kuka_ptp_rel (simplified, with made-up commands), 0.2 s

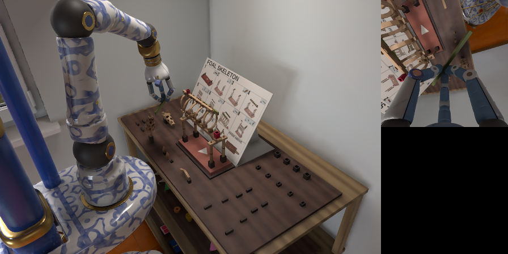R joints -35 3 -6 117 -6 54 -88, 402 165 273, 14 -2 -99, -50 86 -9, 3, tips 0 -12 147, 7 5 146, -7 4 146. Torso joints 508. Base. Camera -118 -703 833, 48 66 -57, 78 -62 -6

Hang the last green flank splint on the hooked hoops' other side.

PTP_REL {A1 1.47, A2 -0.34, A3 -0.52, A4 0.48, A5 -0.12, A6 -0.63, A7 -10.00}
GRIP(0.0)
